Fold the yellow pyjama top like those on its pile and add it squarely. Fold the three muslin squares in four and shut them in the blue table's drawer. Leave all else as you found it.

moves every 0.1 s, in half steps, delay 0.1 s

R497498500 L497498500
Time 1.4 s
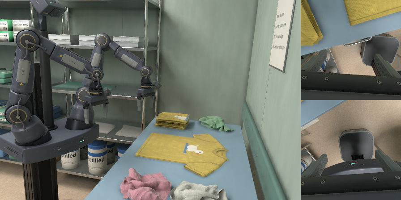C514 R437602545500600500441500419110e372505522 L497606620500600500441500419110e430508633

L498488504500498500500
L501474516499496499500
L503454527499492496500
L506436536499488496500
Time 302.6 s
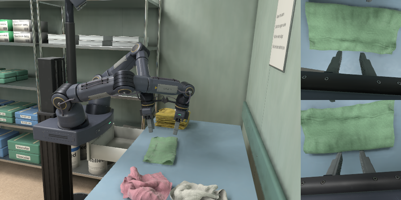C514 R536618552483598503516500599038e473549525 L507618557517599497483500401040e486521627

R494522500500500500503 L500522500
R493536498 L501536499
R493546498 L503546497
R493550498 L500550497
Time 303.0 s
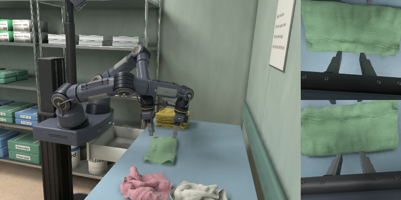C514 R536624552483598503516500599039e473550524 L507624557517599497483500401040e487523625

R492552497 L501550499500500500503
R492550497 L501550499
R492548500 L501548499
R494538500 L501540499
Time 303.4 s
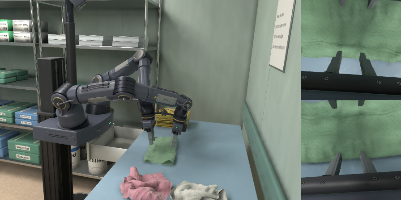C514 R534635551483598503516500599041e474555522 L508635556517599497483500401043e490529621

R494528500 L501528499
R496514498 L499514499
R497502500
R499498501 L499498501499500499497
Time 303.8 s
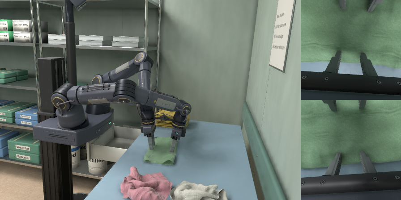C514 R534641551483598503516500599041e475558522 L508641556517599497483500401043e491533618

L499498501499500499496
L499498501500500500509
hold
hold
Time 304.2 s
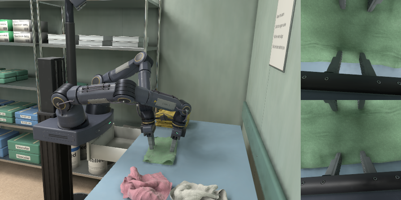C514 R534641551483598503516500599041e475558522 L508641556517599497483500401039e491533618

hold
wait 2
L499500501
R496502501 L499502501
R496506501 L499504501
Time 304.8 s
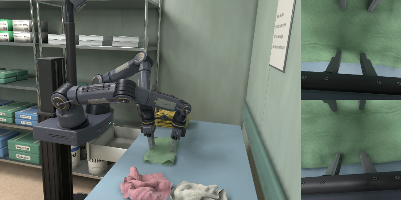C514 R534641551483598503516500599041e475558522 L508641556517599497483500401042e491533618

R497506500 L499504501
R499506501 L500504500
R497506503 L500504500
R497506503 L501504501
